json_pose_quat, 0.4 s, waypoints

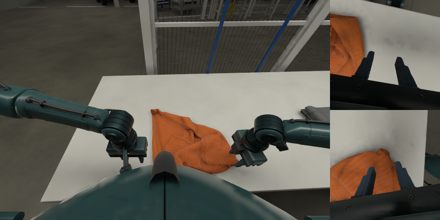R 303 -277 863, 1 1 -100, -100 -9 -1, 41. L 284 111 901, 0 0 -100, 0 100 0, 44. Base. Head 0 48. Camera 108 0 1361, 67 0 -74, 0 -100 0
{"right": {"position": [0.303, -0.277, 0.863], "rotation": [0.006, -0.737, 0.675, -0.002], "gripper": 0.041}, "left": {"position": [0.284, 0.111, 0.901], "rotation": [0.001, -0.001, -1.000, 0.000], "gripper": 0.044}, "base": [0.000, 0.000, 0.000], "head": [-0.002, 0.839]}

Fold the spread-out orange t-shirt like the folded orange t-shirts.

{"right": {"position": [0.302, -0.280, 0.824]}, "head": [-0.003, 0.839]}
